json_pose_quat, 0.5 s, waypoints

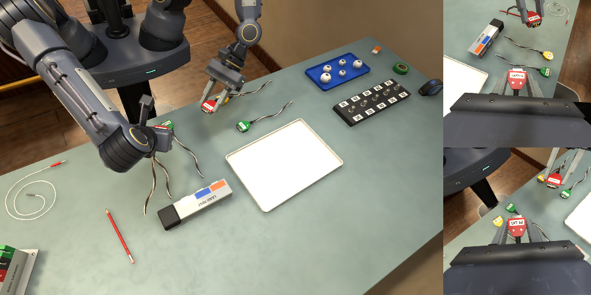R 509 2 962, -60 38 -71, 54 84 0, 39. L 456 173 948, 32 -63 -71, -89 -45 0, 39. Camera 944 -49 1543, -47 27 -84, 41 91 6
{"right": {"position": [0.509, 0.002, 0.962], "rotation": [0.369, -0.262, -0.886, -0.107], "gripper": 0.039}, "left": {"position": [0.456, 0.173, 0.948], "rotation": [0.200, 0.786, -0.486, 0.326], "gripper": 0.039}}

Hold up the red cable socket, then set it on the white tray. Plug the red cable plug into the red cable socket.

{"right": {"position": [0.523, 0.078, 0.976], "rotation": [0.337, -0.428, -0.820, -0.178], "gripper": 0.000}, "left": {"position": [0.477, 0.183, 0.977], "rotation": [0.189, 0.801, -0.464, 0.328], "gripper": 0.000}}
